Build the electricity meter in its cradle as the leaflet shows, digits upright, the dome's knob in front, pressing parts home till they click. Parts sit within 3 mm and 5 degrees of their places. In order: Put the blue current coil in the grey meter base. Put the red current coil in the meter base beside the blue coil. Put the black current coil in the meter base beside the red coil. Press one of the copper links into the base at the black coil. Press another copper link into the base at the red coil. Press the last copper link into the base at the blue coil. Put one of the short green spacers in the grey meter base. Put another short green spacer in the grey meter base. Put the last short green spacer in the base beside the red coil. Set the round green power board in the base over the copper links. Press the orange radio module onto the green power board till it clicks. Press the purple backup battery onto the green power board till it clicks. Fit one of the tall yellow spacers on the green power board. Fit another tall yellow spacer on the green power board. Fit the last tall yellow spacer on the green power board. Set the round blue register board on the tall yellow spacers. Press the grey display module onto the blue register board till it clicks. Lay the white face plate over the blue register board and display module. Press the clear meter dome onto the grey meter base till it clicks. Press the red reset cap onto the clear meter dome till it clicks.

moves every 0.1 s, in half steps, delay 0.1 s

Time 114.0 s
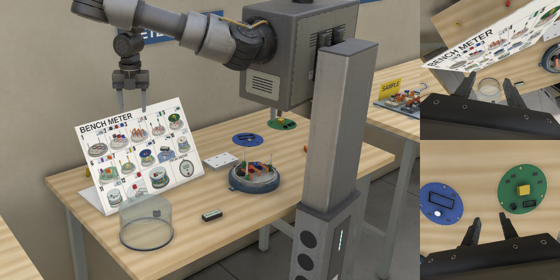C525 R577703741498600501568500573041e623591748 L438643608500600500600500503060e428547555

R542522593500506497500
R534518577500504497500
R526514555
R513508533500502500500
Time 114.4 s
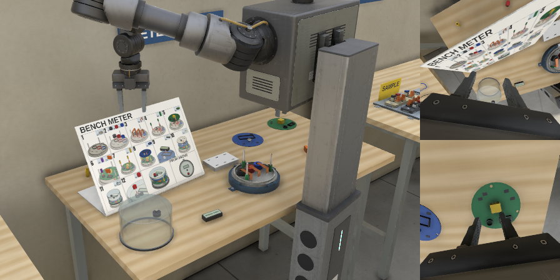C525 R585707758500600500570500571041e626592748 L438642609500600500600500503060e428547555

R503502512
hold
hold
hold
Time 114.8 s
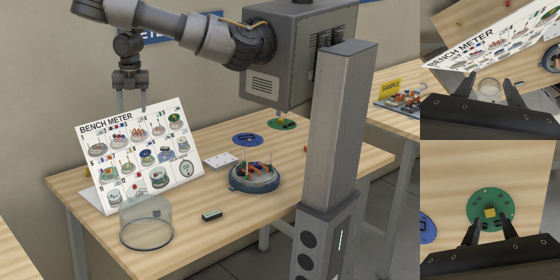C525 R585707759499600500571500571041e626593748 L438642608500600500600500503060e428547555

hold
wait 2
R498500499
hold
hold
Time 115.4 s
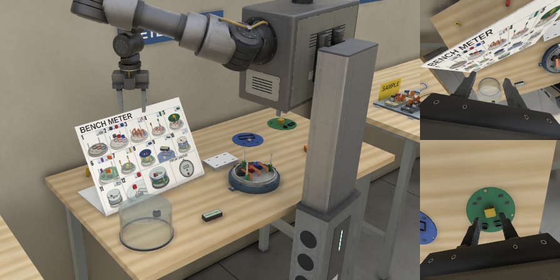C525 R585707759499600500571500571041e626593748 L438643608500600500600500503060e428547555

hold
R500506500498500499500
R500514500
R499526502500500497500
R500532503
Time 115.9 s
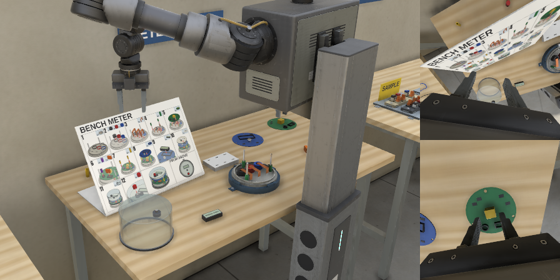C525 R585710760500600500571500571041e624595748 L438642608500600500600500503060e428547555

R500532503
R500528500
R500520500
R501514498
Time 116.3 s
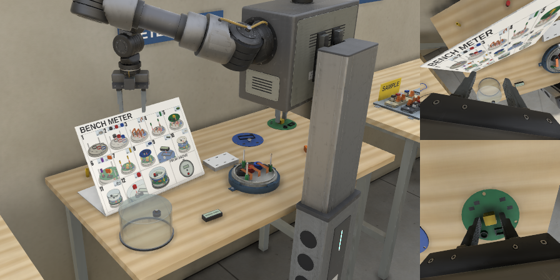C525 R585716760501600500571500571041e621599747 L438643609500600500600500503060e428547555

R500508500
hold
hold
R500498500500500500460
hold
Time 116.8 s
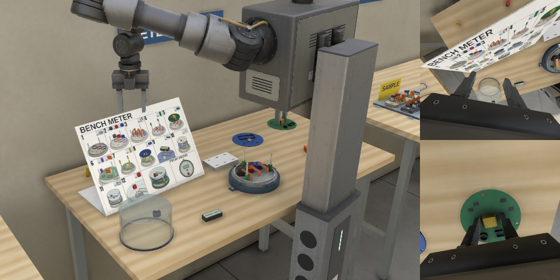C525 R585717760501600500571500571041e621599747 L438643608500600500600500503060e428547555

hold
hold
hold
hold
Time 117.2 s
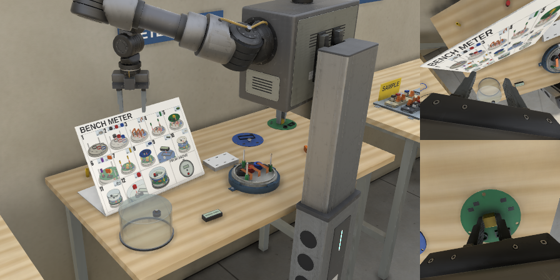C525 R585717760501600500571500571025e621599747 L438643608500600500600500503060e428547555

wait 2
R501490498
R498478496
R487464487
R474456472500502500500
R458456450e488478506
